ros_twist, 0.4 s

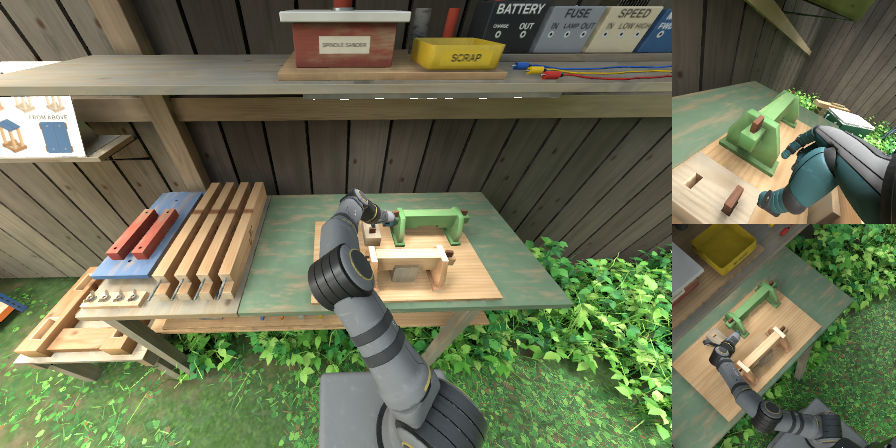R 611 -26 131, 36 -6 -93, -2 -100 6, 31, tips 13 9 104, 13 70 105, 6 36 62. Base. Camera 23 157 699, 73 -2 -69, -3 -100 0

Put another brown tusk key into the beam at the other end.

twist: {linear: {x: 0.025, y: 0.033, z: -0.011}, angular: {x: 0.00, y: 0.09, z: -0.01}}
gripper: {position: 0.032}
thumb: {thumb_x: 0.000, thumb_y: 0.000, thumb_z: 0.000}
index: {index_x: 0.000, index_y: 0.000, index_z: 0.000}
middle: {middle_x: 0.000, middle_y: 0.000, middle_z: 0.000}
cmd_vel: {linear: {x: 0.000, y: 0.000}, angular: {z: 0.000}}
